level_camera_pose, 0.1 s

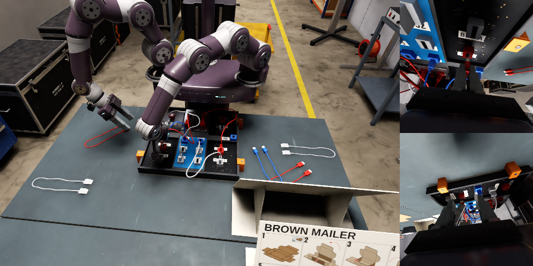R -299 687 786, 58 81 -1, 9 -5 99, 52. L -160 738 742, 6 81 58, -99 -1 11, 10. Base. Camera 837, 0 69 72, 100 0 0
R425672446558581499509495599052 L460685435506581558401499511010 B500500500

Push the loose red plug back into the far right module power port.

L460685436506581558401499511000
